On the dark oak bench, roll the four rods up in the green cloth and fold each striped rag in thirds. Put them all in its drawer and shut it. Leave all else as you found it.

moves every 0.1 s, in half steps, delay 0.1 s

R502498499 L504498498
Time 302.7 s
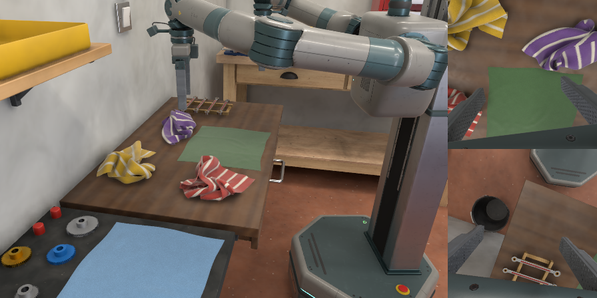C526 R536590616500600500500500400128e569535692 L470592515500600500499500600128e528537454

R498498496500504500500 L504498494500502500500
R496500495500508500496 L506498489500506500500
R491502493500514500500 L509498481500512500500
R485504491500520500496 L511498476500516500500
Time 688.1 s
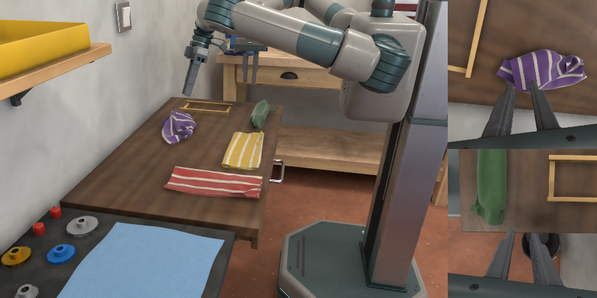C526 R526609624497598483406503534026e590526691 L464607574471592473529481406026e501527508

R502498510500506500500 L481502523
hold
hold
L501498497501502502500
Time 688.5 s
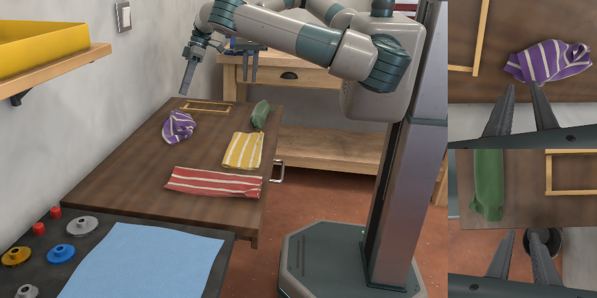C526 R526609626496598483407503537026e592527692 L461607578468590468524475406026e504530518

hold
hold
hold
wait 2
R500496496 L500498496
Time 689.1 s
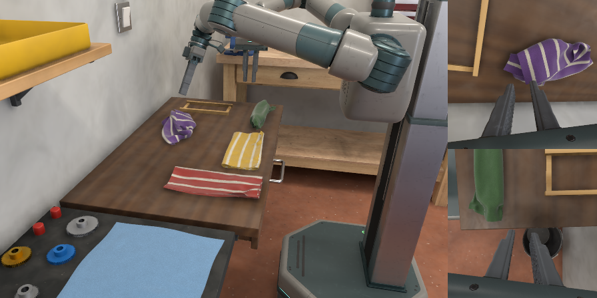C526 R526609626496598483407503537026e592527693 L460607578468589469523476406026e504530518

hold
hold
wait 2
R498498494500502500500 L503494486506496500500e496492484
R492498490 L504490474511492500500
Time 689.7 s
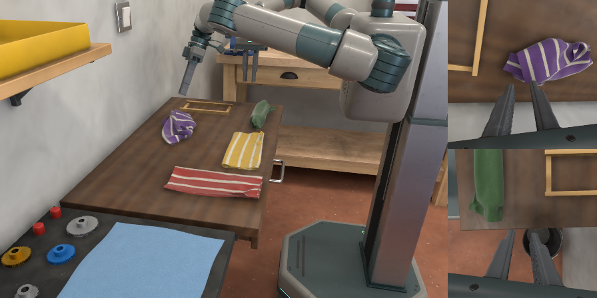C526 R526609626496598483407503537026e591527692 L460607578468589469523476406026e504529517

R486498487500506500500 L504484457518488497500
R482498484500506500500e475486487 L505480446522484495500
R480498483499508498500e470488485 L504476438528482495500
R474498480501508497500e464486482 L505474430532478493500
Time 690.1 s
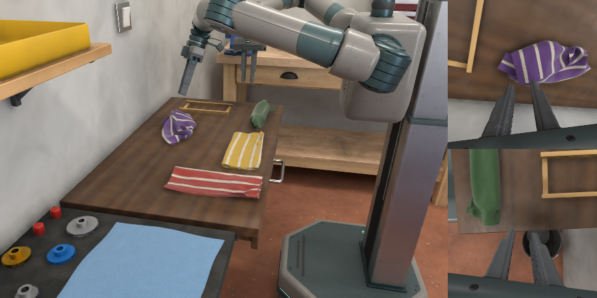C526 R524609624496598483408504540026e588525691 L461605571471593476529485406026e500525503

R472498479499510498500e462490481 L508472425533476491500
R468496476499512498500 L508472421534474488500
R468498475499512498500 L508472421534474488500
R465498473500512500500 L508472421534472488500
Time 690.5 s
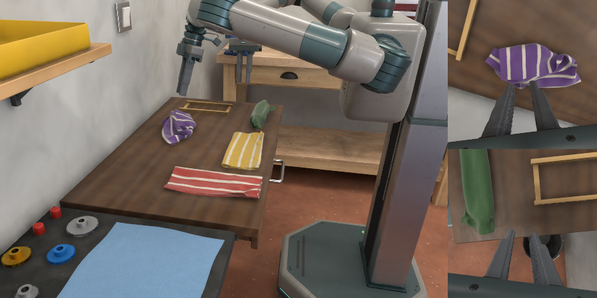C526 R519609622497598483411505545026e584523688 L461601561476597489540499408026e498524486

R463498474500512500500 L509472423533474486500
R461498473500514500500 L508472425531474487500e510508379
R458498472501514497500 L505474430529476486500
R457498470501514497500 L505476435527476487500
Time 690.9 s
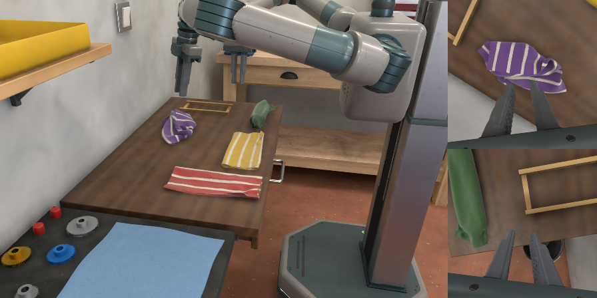C526 R512609617496598483415506552026e575522683 L463597547484599506555514418026e499525459

R449500467501514497500 L506476437524476485500
R444500465501516497500 L505478435524476485500
R439502463501518497500e437490453 L506476437523476484500
R436502462501518497500e435490449 L504476438523476484500
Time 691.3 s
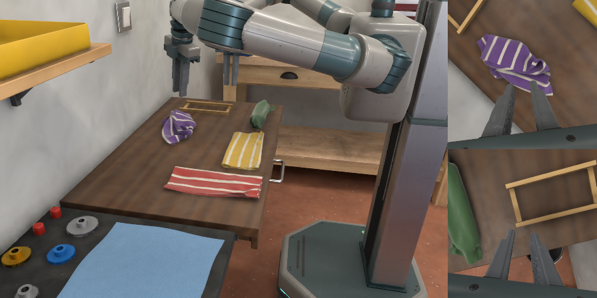C526 R503609612497599484420507559026e565520677 L463593536490598519567521429026e502528442

R434504461501520497500 L504478438522478484500
R431504460501520497500 L505478439521478483500
R430504458502520499500 L505478444521478483500
R430504458502518499500 L505478446523478482500
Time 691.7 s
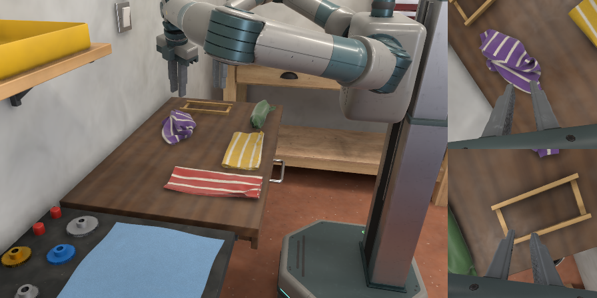C526 R492610605498599485427509568026e555519668 L464589526496595531578522442026e507531429

R433506459502518499500 L506480448523480482500e530522437
R435506460502518499500 L507482449522480480500
R439508458501518497500 L506482452524482479500
R441510458503518497500 L507482454526482478500
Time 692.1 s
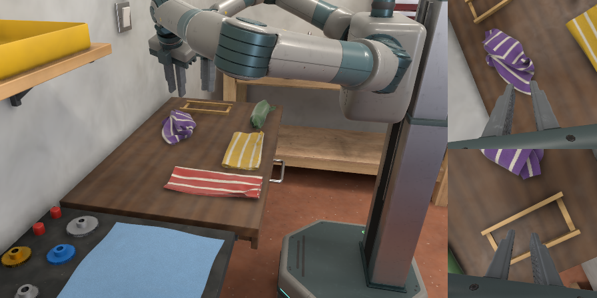C526 R481611598498599486435509575026e545520658 L464586517502590543587520454026e512535418

R440514456503518497500 L507482454527482476500
R439520454503516497500e441518423 L507482454527482476500
R439522454503516497500 L507484454526482474500
R441524453503516497500 L506484456527482476500
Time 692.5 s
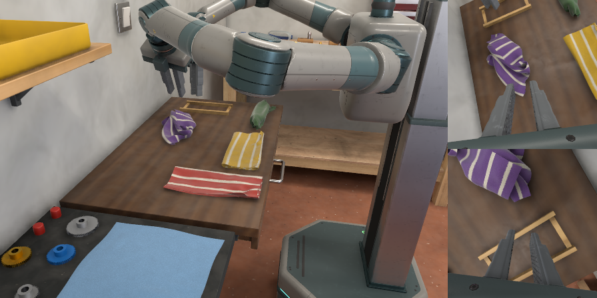C526 R470614591499599488443510581026e536523646 L465584509508582556593514466026e518541409

R446524455505516496500 L507486460526484474500
R451524460503514497500 L508486466523488477500
R458520468503512497500 L505488472520490481500
R468516476502510499500 L506490478515492485500
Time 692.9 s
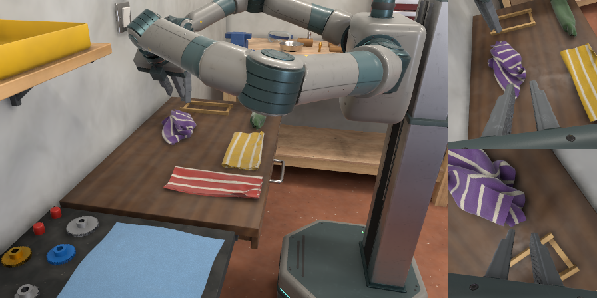C526 R461618583501599490450509586026e528527634 L465582503514572568597504476026e522546403

R481508486
R492502492 L505494496505498496500
hold
R502498499500500500500
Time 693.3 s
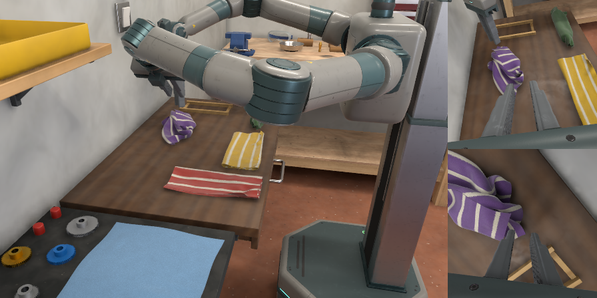C526 R457620581501600491454509588026e527529631 L466581500515567573598500479026e524548401

hold
hold
hold
L503498501
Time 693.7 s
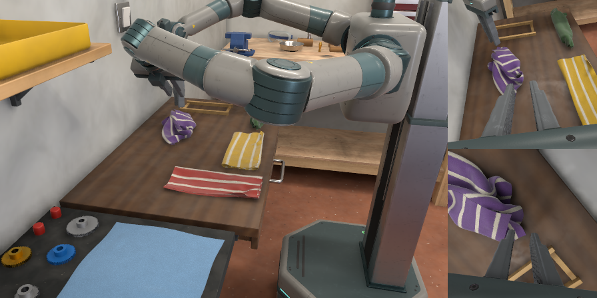C526 R457620581502600491453509588026e526529630 L466581500515567573598500479026e524548401

R503498503
R503498507 L504498505e497494503
hold
hold
R503500503
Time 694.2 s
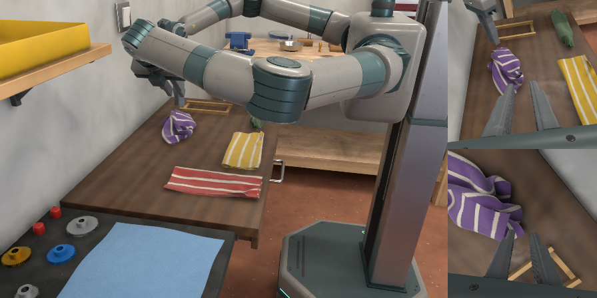C526 R457620581502600491454509588026e527529631 L466581501515567573598500479026e524547401

hold
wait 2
R503506501
R504516500
R504528500
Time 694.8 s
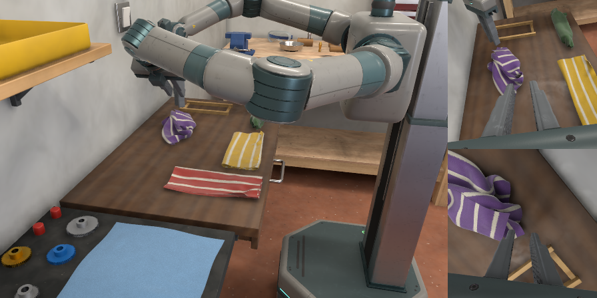C526 R457621581502600491453509588026e526529631 L466581501515567573598500479026e524547401

R504536500
R504540500
R504540500
R503534501
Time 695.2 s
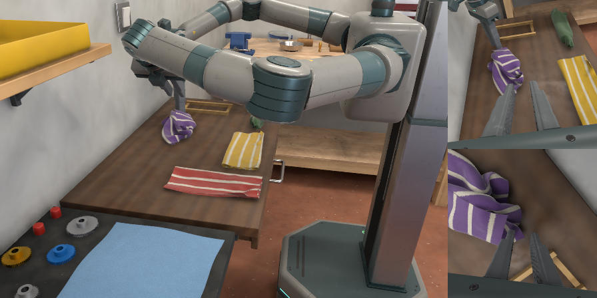C526 R458626581502600491453509588026e526532631 L466581501515567573598500479026e524547401

R502526499
R503514501
R503504501500500500496
R504502500
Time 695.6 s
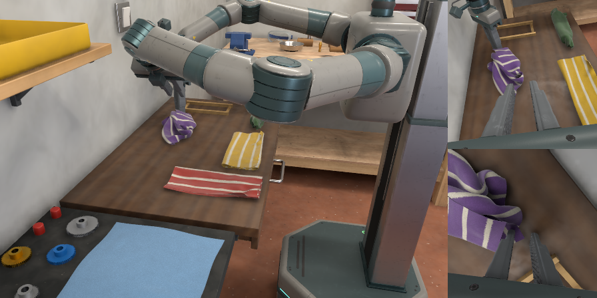C526 R458630581502600491453509588026e525535631 L466581501515567573598500479026e524547401

R504502498500500500492
R506502498
R505502496500500500496
R506502493
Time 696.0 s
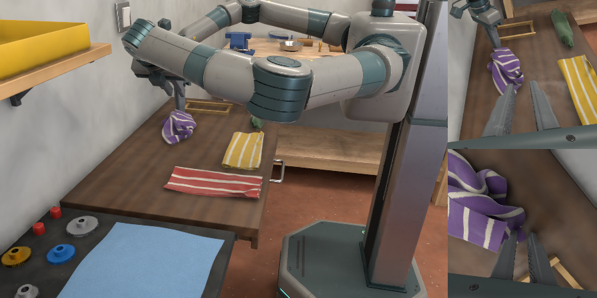C526 R458631581502600491454509588014e525535631 L466581501515567573598500479026e524547401

R506500493498500501496
R507500491
R506500493498500501497
R506500493
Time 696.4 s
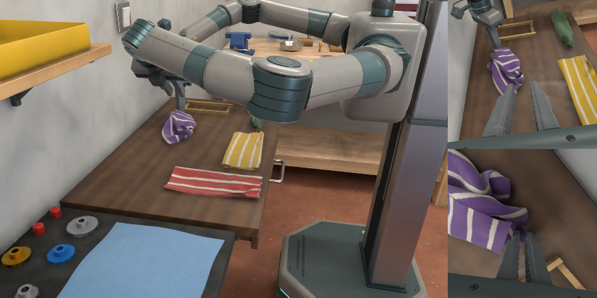C526 R459631579502600491453509588003e525535630 L466581501515567573598500479026e524547401

R507502495500500500504
hold
hold
hold
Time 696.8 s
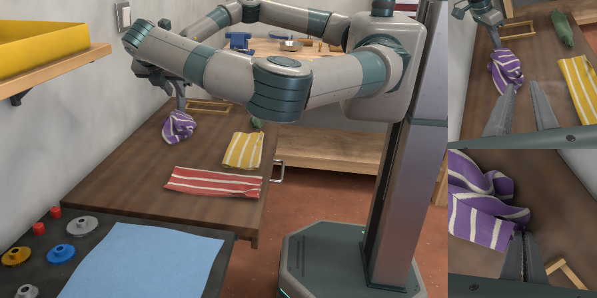C526 R459631579502600491453509588004e525534630 L466581501515567573598500479026e524547401

R503502501500500500495
hold
R503502501
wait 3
R503500501
R503498501
R503492501
R503484503
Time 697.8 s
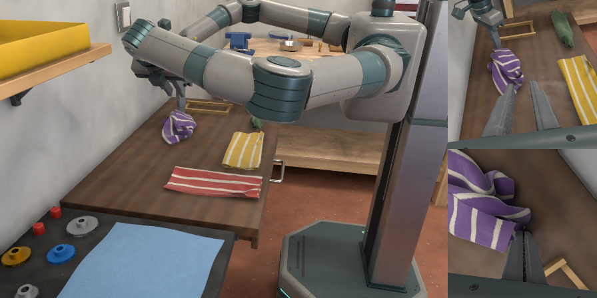C526 R459630578502600491453509588001e525534630 L466581501515567573598500479026e524547401

R502476504
R500470504
R502468504
R502472504
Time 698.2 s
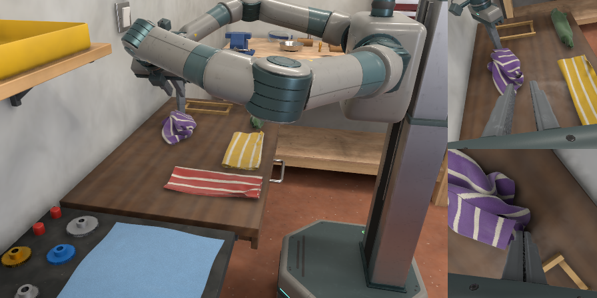C526 R459627579502600491453509588001e525533630 L466581501515567573598500479026e524547401

R502476504
R502484504
hold
hold
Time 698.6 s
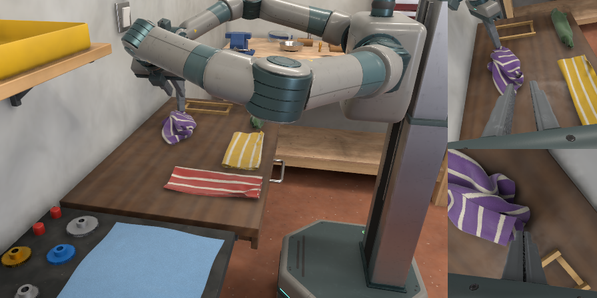C526 R459624579502600491453509588001e526531631 L466581501515567573598500479026e524547401

hold
R502490499
R504480498500498500500
R503468497500496500500
R505460496500494500500
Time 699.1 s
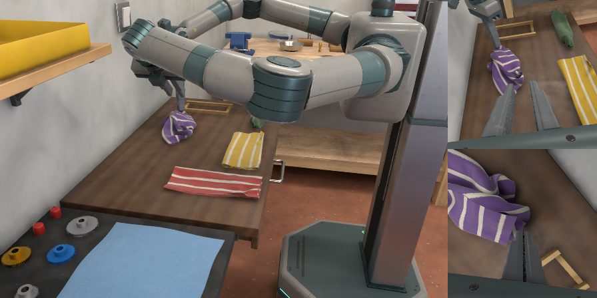C526 R459622579502600491453509588001e526529631 L466581501515567573598500479026e524547401

R504452494500494500500
R503448492499494503500
R503444492499492503500
R505444491500492500500
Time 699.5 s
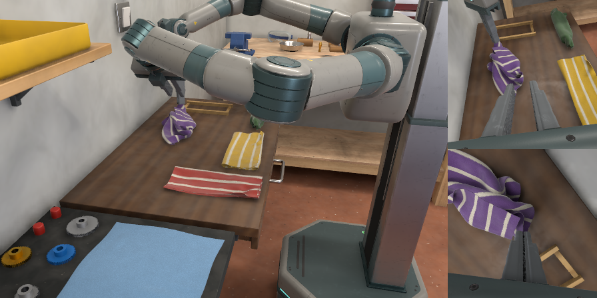C526 R459615578502600491450509586001e527527630 L466581501515567573598500479026e524547401

R507446491500492500500e505476485
R506446489501492502500e505474485
R506446489499490503500e506474489
R507444486500488504500
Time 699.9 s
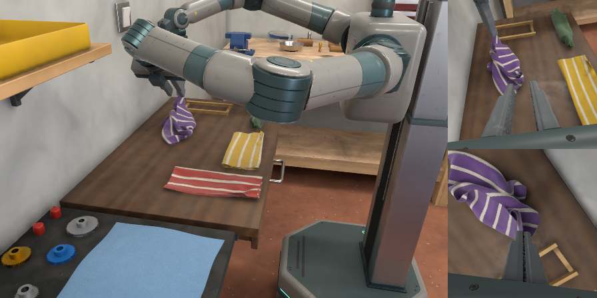C526 R459607576501600491446508584001e528522629 L466581501515567573598500479026e524547401

R509444485498486505500
R509444485499486507500
R511442485499486507500
R510440483499484509500
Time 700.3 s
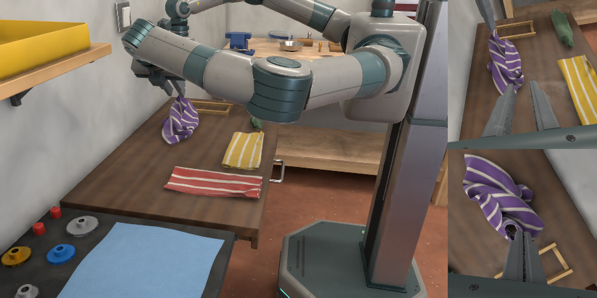C526 R460598574499600490440507580001e530517629 L466581501515567573598500479026e524547401

R512440482499484509500
R512440482499482509500
R512440482499482509500
R512438482500482511500
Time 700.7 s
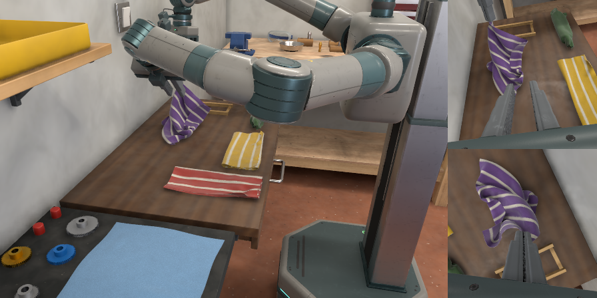C526 R462587570495599490432504573001e533510629 L466581501515567573598500479026e524547401

R512440482500482511500
R513440484500482511500
R512440486499482509500
R512442486499484509500
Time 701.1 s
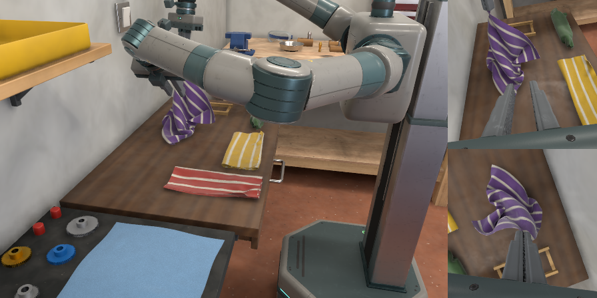C526 R463577567490599489424499566001e536505630 L466581501515567573598500479026e524547401

R513440486501482508500e514472492
R514438487501482508500
R514436487502480510500
R514432487502478510500
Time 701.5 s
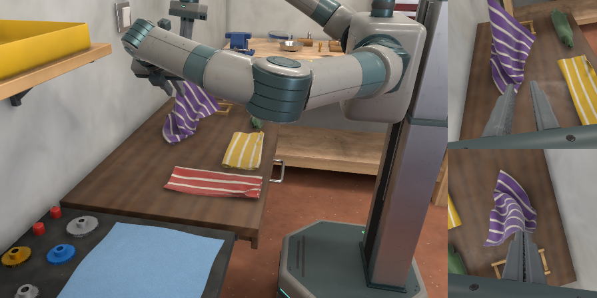C526 R465567564486598488418495557001e539500629 L466581501515567573598500479026e524547401

R515432489504478509500
R515430489504478509500
R516432487504478509500
R517432489504476509500
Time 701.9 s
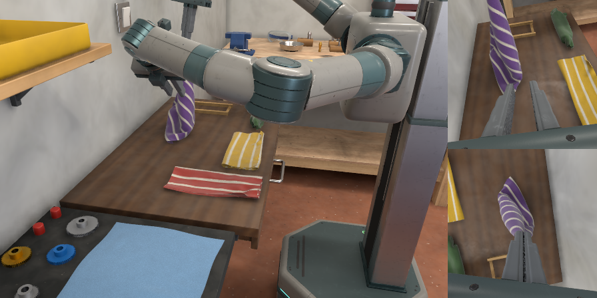C526 R467556562482598488412489546001e542495629 L466581501515567573598500479026e524547401

R515434489504478509500
R516438491503478507500
R514444492503480507500
R514450492503482507500e511482489
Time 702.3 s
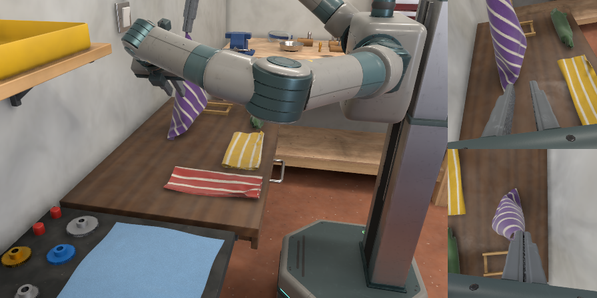C526 R469547560479597488408484536001e544493628 L466581501515567573598500479026e524547401

R510458494502486506500e510484487
R509466496502490506500
R507478497
R506488500501496502500
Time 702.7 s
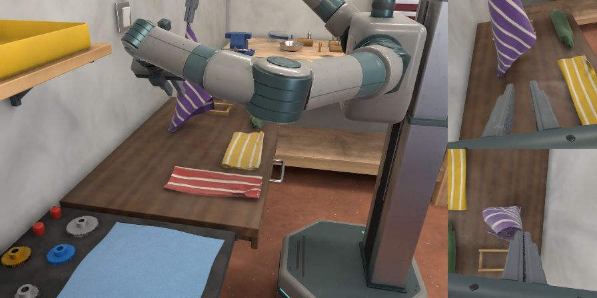C526 R471539559476596488406480527001e547489627 L466581501515567573598500479026e524547401

hold
hold
hold
hold
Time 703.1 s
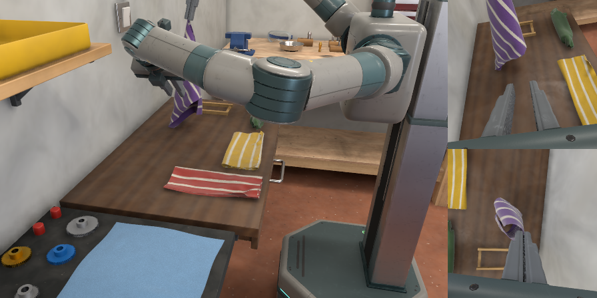C526 R471538559476596488405480526001e547489627 L466581501515567573598500479026e524547402

hold
hold
hold
hold
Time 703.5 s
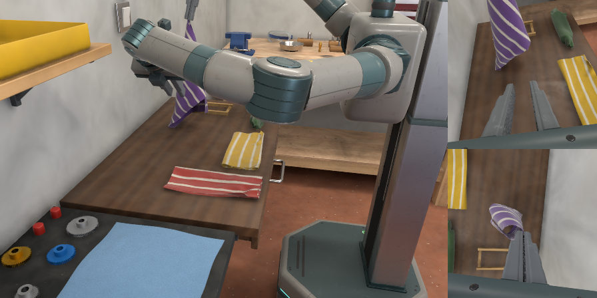C526 R471538559476596488405480526001e547489627 L466581501515567573598500479026e524547401

hold
hold
hold
hold
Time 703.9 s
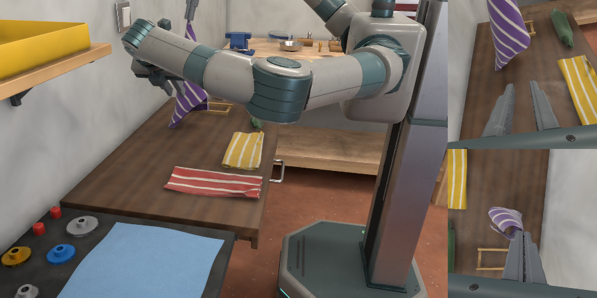C526 R471538559476596488405480526001e547489627 L466581501515567573598500479026e524547401

hold
hold
hold
hold
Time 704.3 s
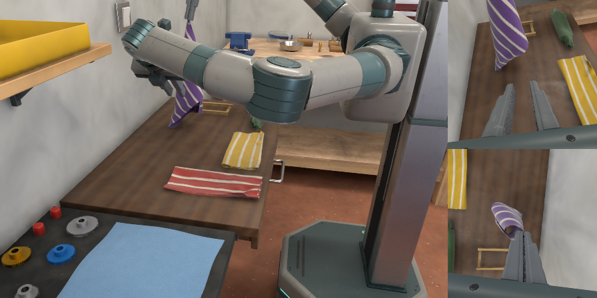C526 R471538559476596488405480526001e547489627 L466581501515567573598500479026e524547401

hold
hold
hold
hold
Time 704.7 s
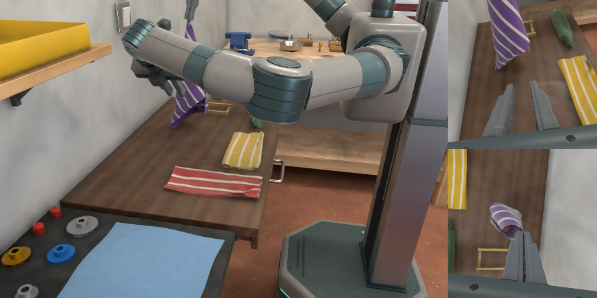C526 R471538559476596488405480526001e547489627 L466581501515567573598500479026e524547401

hold
hold
hold
hold
